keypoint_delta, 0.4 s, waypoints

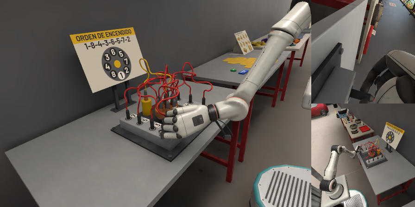R 1 420 646, -72 37 58, -65 -10 -75, 2, tips 19 49 153, 27 80 156, 9 64 88, -14 61 80, -31 59 73. Base. Camera 1328, -3 43 90, 100 7 0

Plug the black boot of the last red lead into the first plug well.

R500501501505501506497500496t500495500i498504499m500500500r500499500l501500500 B501500500
